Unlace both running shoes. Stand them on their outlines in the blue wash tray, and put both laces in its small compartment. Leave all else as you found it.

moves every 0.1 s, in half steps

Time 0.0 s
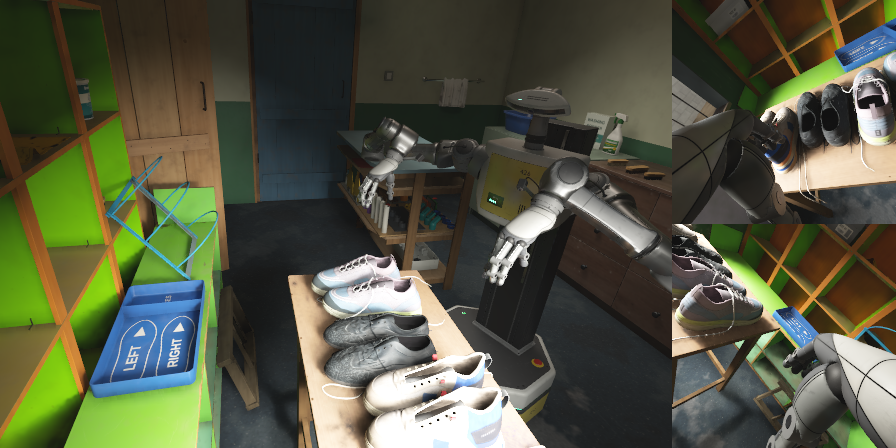C525 R545624566500600500418500443104t509490633i525612635m507613635r489613631e547601661 L604611437500600500582500557104t509510633i525388635m507387635r489387631e700604428

R501498502 L501498502
R501494502 L501494502
R503482500e499486498 L503482500e497486500
R503466500e499470498 L503466500e498470501
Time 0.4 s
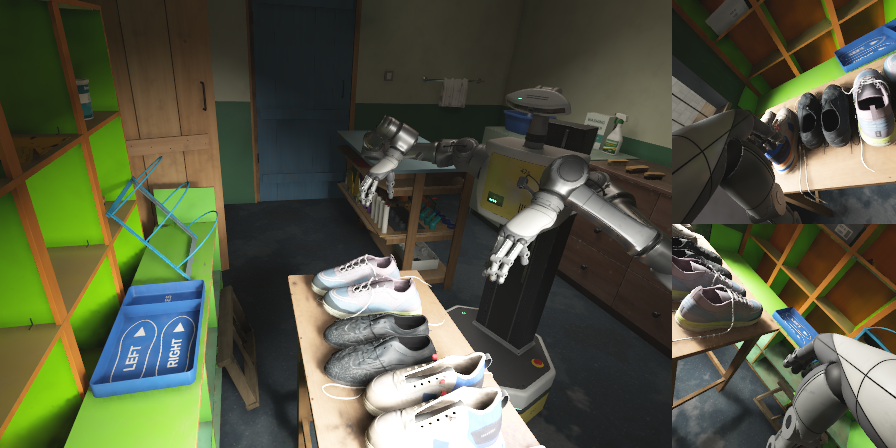C525 R545622566500600500418500443104t509490633i525612635m507613635r489613631e547600661 L604608437500600500582500557104t509510633i525388635m507387635r489387631e699603428

R501452502e499456498 L503452500e497456500
R501450502e498458497 L502448503e494456499
R501454502e498462494 L501452502e494460499
R501460502e499466496 L501460502e496464501
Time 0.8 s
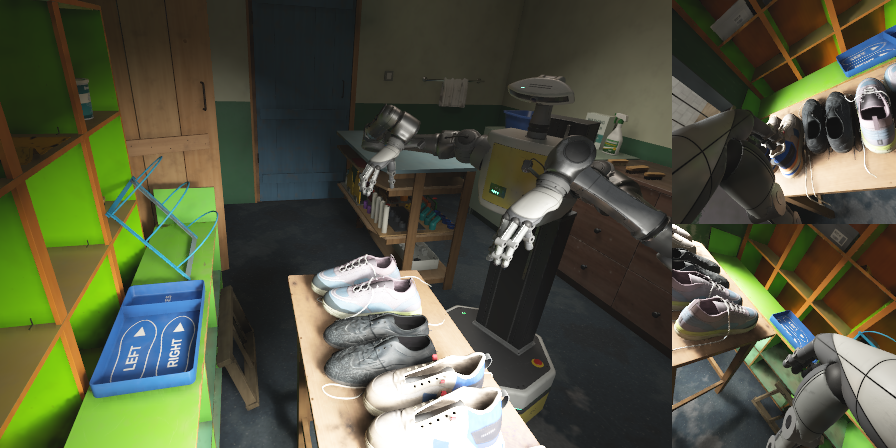C525 R545612566500600500418500443104t509490633i525612635m507613635r489613631e547591660 L604599437500600500582500557104t509510633i525388635m507387635r489387631e699593428

R503460500e499462498 L503460500e498462501
R503452500e499456498 L503454500e497456500
R501454502e499460498 L501454502e497460500
R501458502e499462498 L501458502e496462501
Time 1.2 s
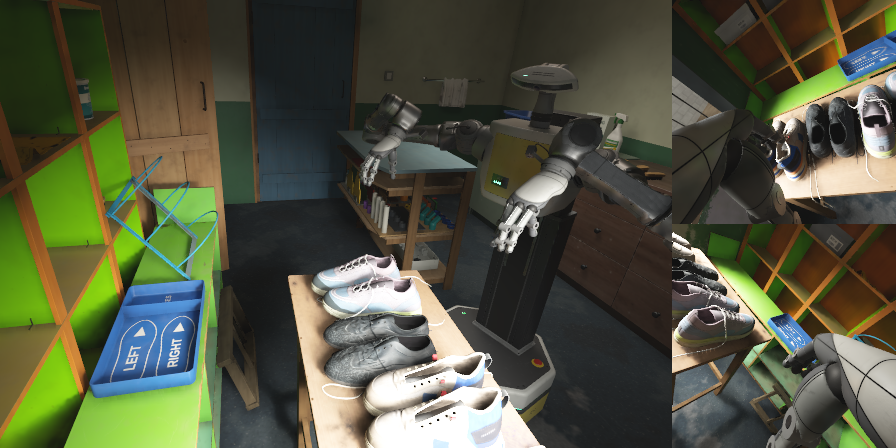C525 R545603566500600500418500443104t509490633i525612635m507613635r489613631e547582660 L604590437500600500582500557104t509510633i525388635m507387635r489387631e699585428

R501460502e499460498 L501458502e498460501
R503464500e500462500 L501464502e500462500
R503478500e500476500 L504478502e498474501
L504492502
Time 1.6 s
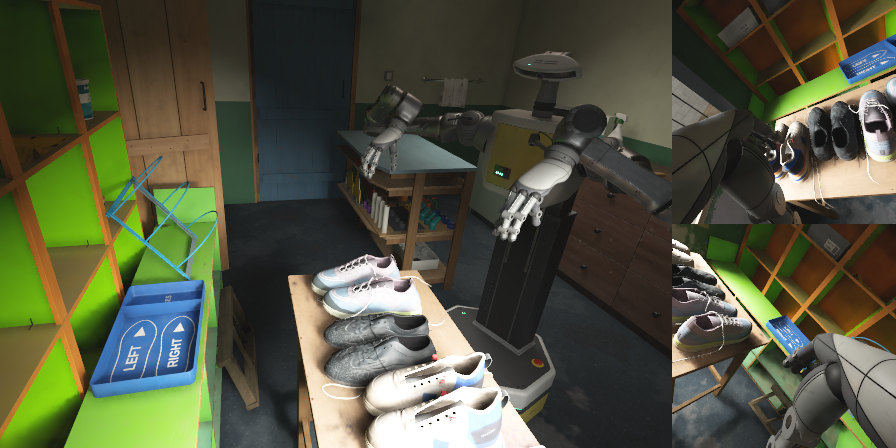C525 R545598566500600500418500443104t509490633i525612635m507613635r489613631e547575661 L604584437500600500582500557104t509510633i525388635m507387635r489387631e700577428

R501498502
hold
hold
hold
Rm500499500
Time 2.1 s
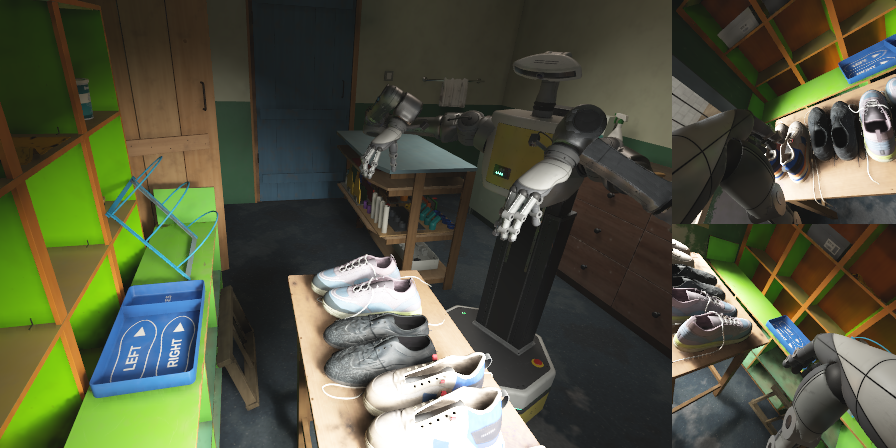C525 R545598566500600500418500443104t509490633i525612635m507613635r489613631e547575661 L604584437500600500582500557104t509510633i525388635m507387635r489387631e700577428

Ri497500500m499484499r500491501
Ri494500500m498457486r499460495
Ri493500499m499441461r500434467
Ri494500499m501454449r500444446
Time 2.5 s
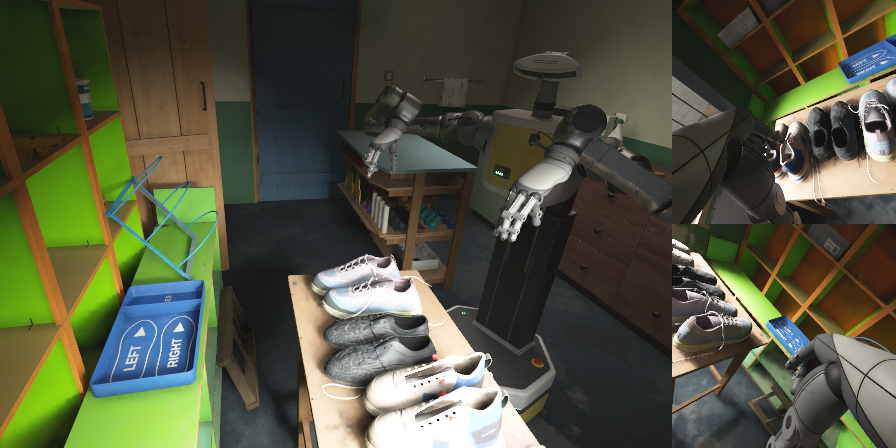C525 R545598566500600500418500443079t509490633i519612634m505559610r487557614e547575661 L604584437500600500582500557104t509510633i525388635m507387635r489387631e700577428

Rm502478461r502472451
Rm501495482r501494474
Rm501499494r501498491
Rr500500494
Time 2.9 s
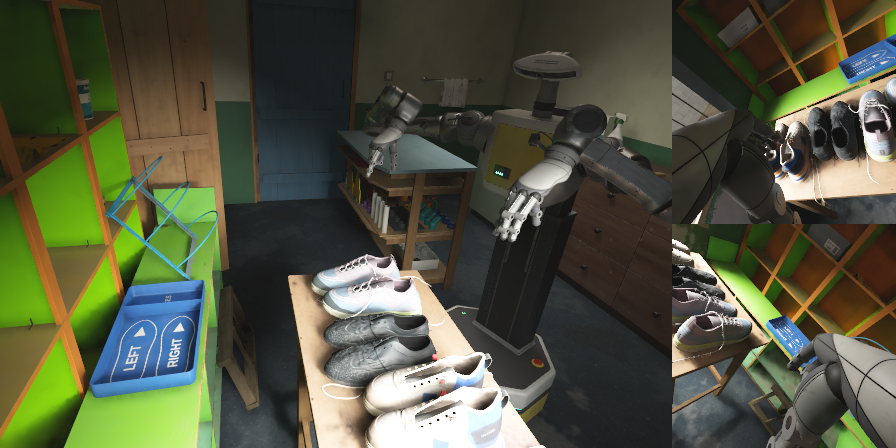C525 R545598566500600500418500443074t509490633i516612634m507547581r489542575e547575661 L604584437500600500582500557104t509510633i525388635m507387635r489387631e700577428

Rm500500499r500501496
hold
hold
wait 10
R516488495498498491500t501504501i500492502 L500500503501500502500t500498501i500502501m500502500r500502500
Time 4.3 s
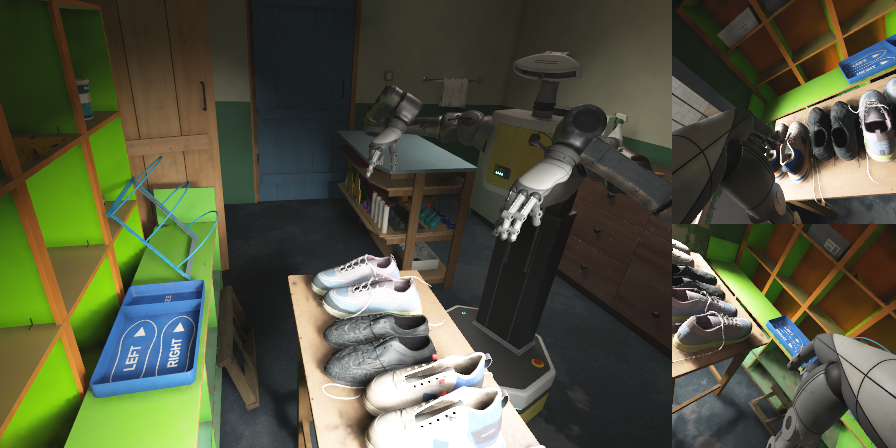C525 R545598566501600500418501443073t509490633i516612634m507547580r489543571e547575661 L604584437500600500582500557104t509510633i525388635m507387635r489387631e700577428

R533476487495498481500t501507501i500490502 L498500504t501494501i500506501m500506500r500506500
R552464479491496469500i500491501 L498502504502500503500t501491500i500509500m500509500r500509500
R569454474490492457500t501504500 L496502505504500502500t501495500i500508499m500505500r500505500
R585446469487490447500t500503500 L496504505505500504500t501497500m500505500r500505500
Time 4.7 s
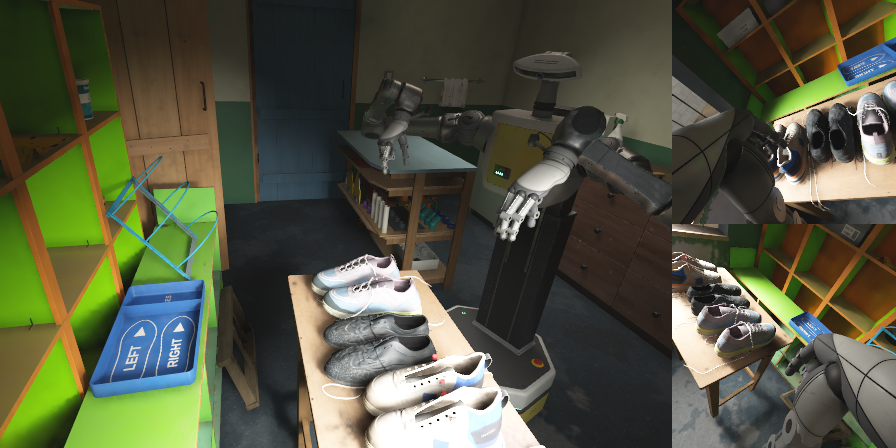C525 R558590561525597494422517439061t510497634i516601635m507547580r489543571e545575655 L603585438499600502582500557088t510502634i525399636m506395635r489395631e699578428

R597444468485488441500t500501500 L495504506505498504500t500497500i500499499m500504500r500504500
R603444466483486439500t500505501i500493501m500500499r500500499 L495504506504498505500t500498500i500501500m500501500
R603442466484486437500t500500499i500501500m500499500r500501500 L495504509504500505500t500492501i500505501m500501500
R602440461484488437500t500501500i500499500r500501500 L493506511506500505500t500499500i500501500m500501500
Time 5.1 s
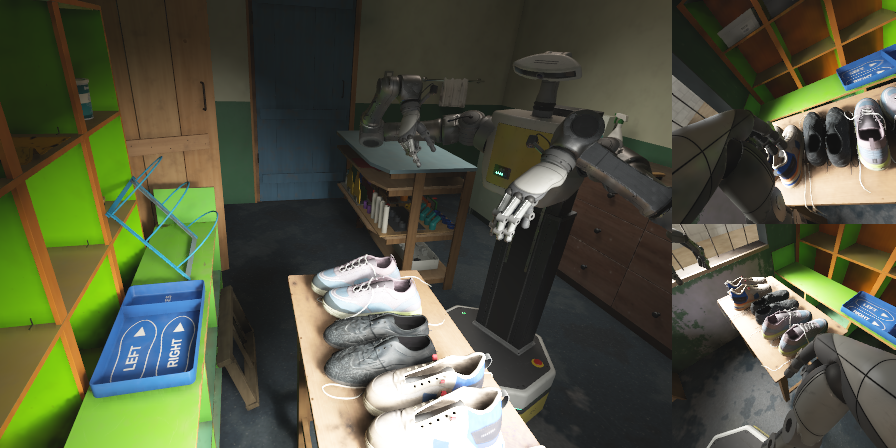C525 R580577553564576489440539430057t510500634i516599636m507547580r489544571e542581644 L601586439496600506582500557081t511497634i525402636m506398635r489399631e699580428

R598440459485490435500t500506500i501494500m500500498r500500499 L493506511506500505500
R591436454486492433500t500501500i500502500m500501500r500499500 L492506509508498507500
R581434447489496430500 L492506509508498507500
R559432442493500429500r500500501 L490508510509500505500
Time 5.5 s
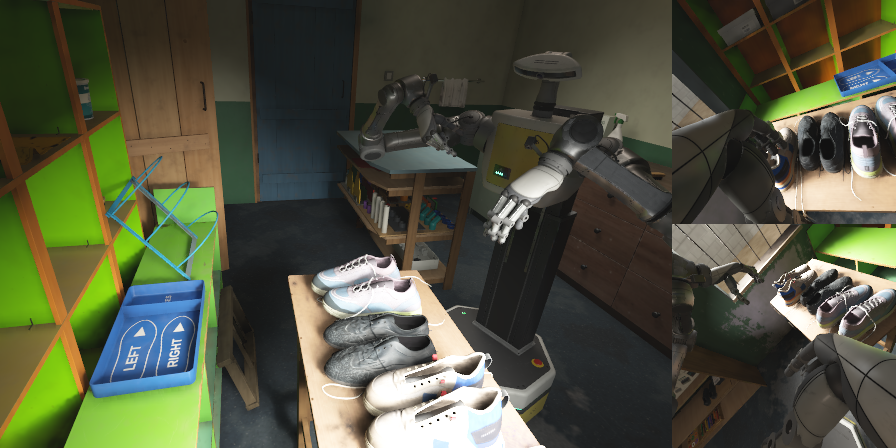C525 R599562543591538487466555424057t511502634i516601636m507548580r489543571e541590628 L599588441491599511581500558083t511498634i525399635m506399635r489399631e699583428

R536428439497504431500t500498500m500500501 L490508513509500505500
R510422434503510429500 L488508514509498508500
R489414430508514425500 L488508514509498508500
R472412431513516426500 L488510514509498508500
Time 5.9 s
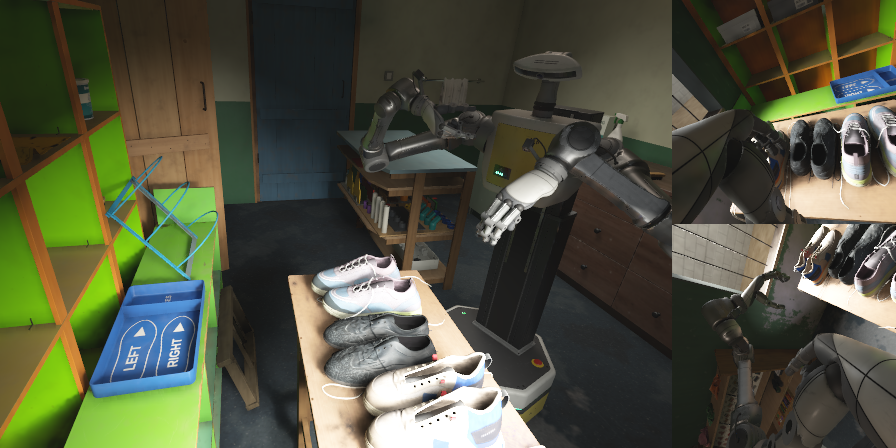C525 R600544529598490481493569428058t510500634i516602636m507547580r489543571e543597614 L596590444486597518581500559083t511498634i525399635m506399635r489399631e698586429

R459412431516518429500 L487510515512500509500
R452416431517520431500 L487512515512500509500
R446420431519522430500 L485512517512498509500
R440424433523522429500 L485512517512498509500
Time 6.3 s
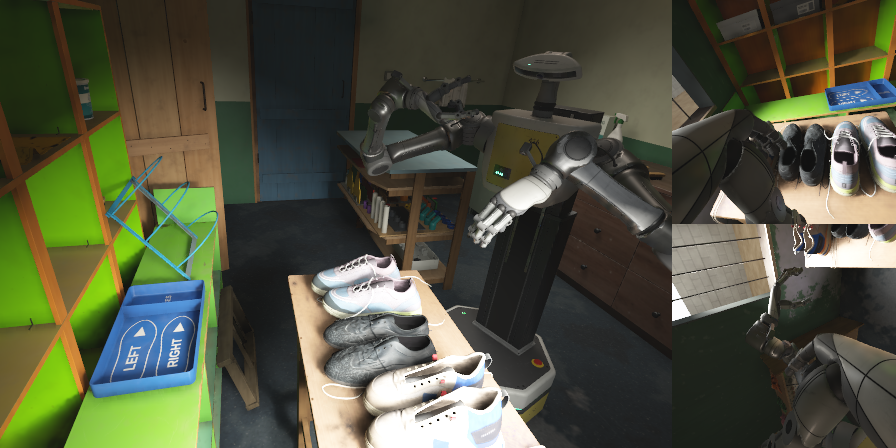C525 R589525513579450465519576437058t510500634i516602636m507547580r489543571e544597604 L593593447480595526580500560083t511498634i525399635m506399635r489399631e698591430

R434430432526522429500 L485512519513498510500
R430440433526524429500 L484512518513498510500
R430458433527526431500 L484512518511498511500
R431482437530528434500 L484514518513498510500
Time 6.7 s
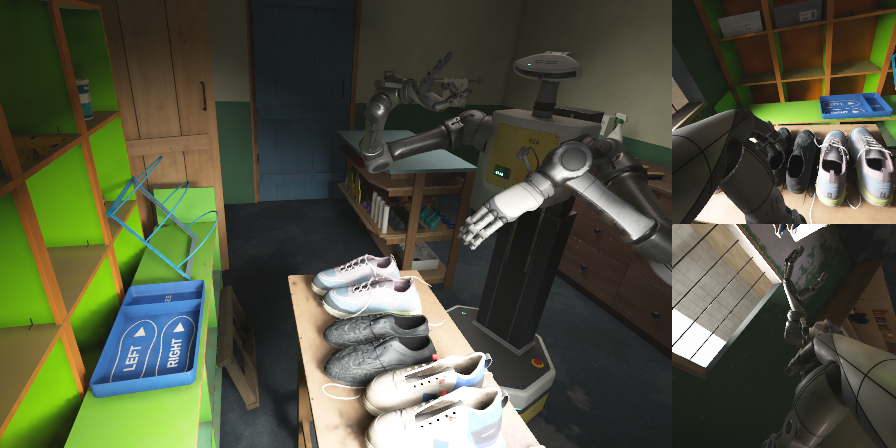C525 R573514497542429443547571447058t510500634i516602636m507547580r489543571e544593599 L589596450473590534579501561083t511498634i525399635m506399635r489399631e697597432

R429506441530528438500 L485514519513498510500
R423530443532528440500 L484512518513498510500
R417548443536526442500 L484512518513498510500
R417562446538526445500 L484514518512500509500
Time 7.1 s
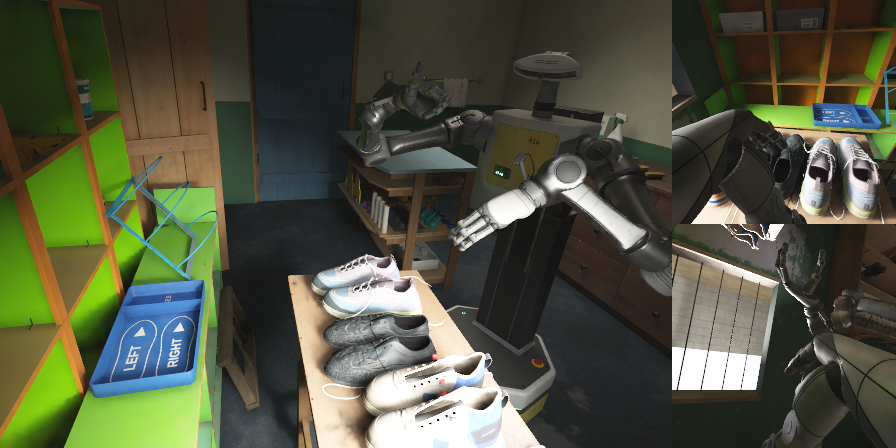C525 R555521484501437422565559453058t510500634i516602636m507547580r489543571e542588602 L585598454467584542579500562083t511498634i525399635m506399635r489399631e696604435

R419570449538526448500 L487514515510500510500
R422576455537524451500 L487510515510498510500
R424582461540524451500e492454506 L487510515510498510500
R427588465542524450500e492444503 L487510515511498507500
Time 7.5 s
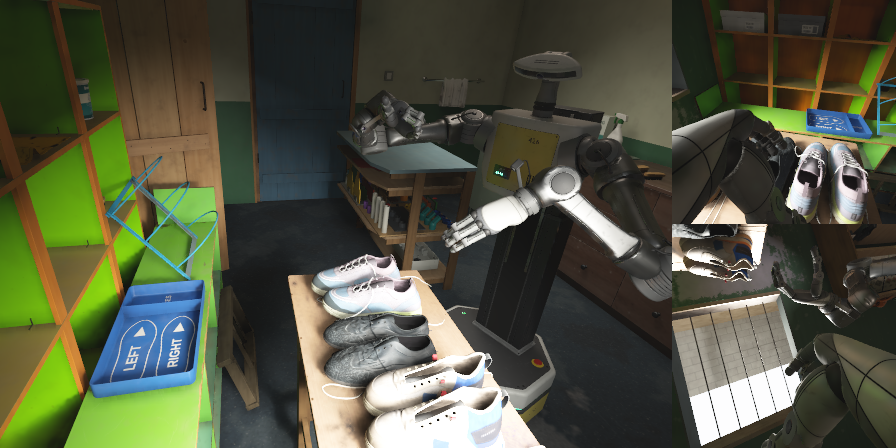C525 R538538473469465411577546455058t510500634i516602636m507547580r489543571e539579605 L581601457461579548578501562083t511498634i525399635m506399635r489399631e696610437

R431592470543526448500 L488510514511498507500
R440594481547528446500 L490510513508500507500
R453594491548528445500 L490510513508500507500
R472588509548528445500 L490508513508498507500
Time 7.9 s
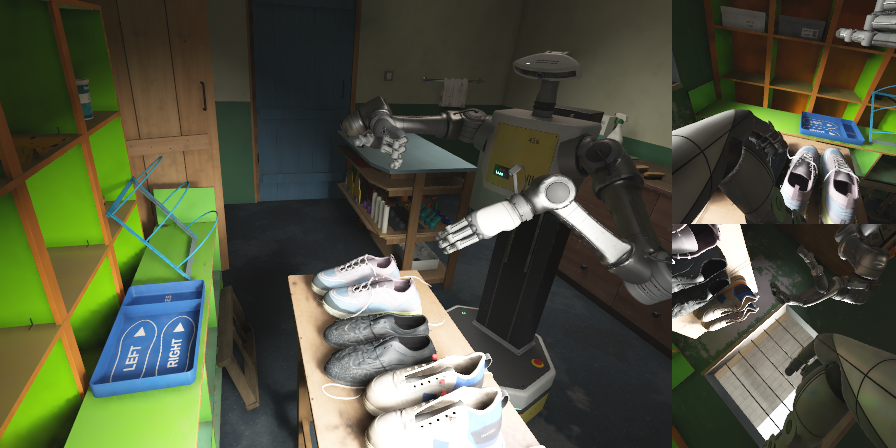C525 R526560469448510415583530452058t510500634i516602636m507547580r489543571e538565606 L579603459457574552578500563083t511498634i525399635m506399635r489399631e695615440

R491580527548530445500 L491508512508498507500
R510572543550530443500 L491506512506500505500
R523570553551530442500 L493506511506500505500
R532570561553530441500 L493506511506498505500
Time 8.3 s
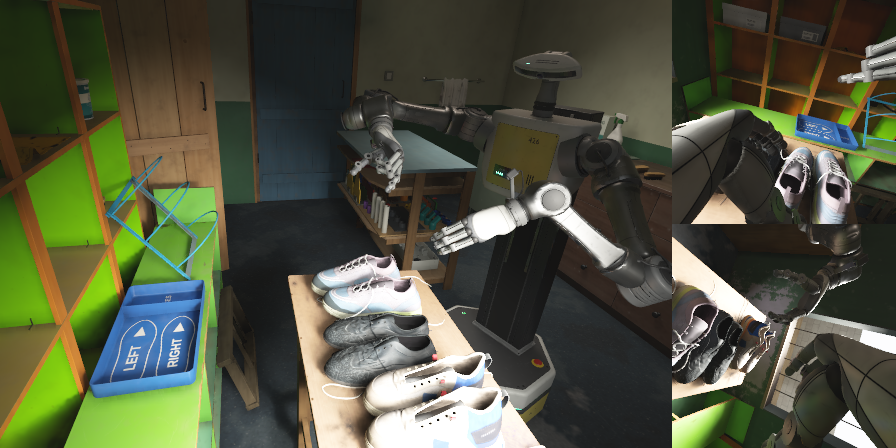C525 R528578479446558439580515442058t510500634i516602636m507547580r489543571e540549607 L576605461454569556578500563083t511498634i525399635m506399635r489399631e694619442

R538568565553530441500 L493506508505498504500
R540568565551530442500 L493504508505500504500
R540568565551530442500 L493504508
R538566562549528446500 L496504508502500503500
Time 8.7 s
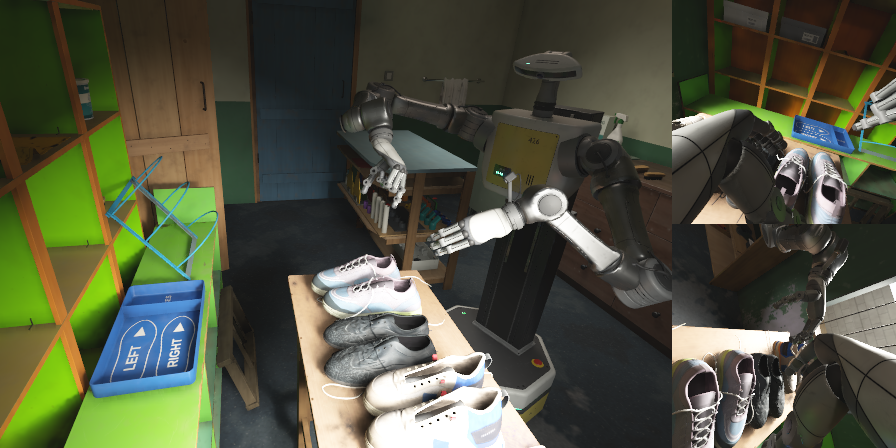C525 R536594494468592477571507429058t510500634i516602636m507547580r489543571e541543606 L575606463453567558577500563083t511498634i525399635m506399635r489399631e694622444

R533560555543524451500 L496502508502498503500
R525550542532518463500 L498502507502498503500
R518536529523512474500 L496500505502500503500
R509518515513506487500
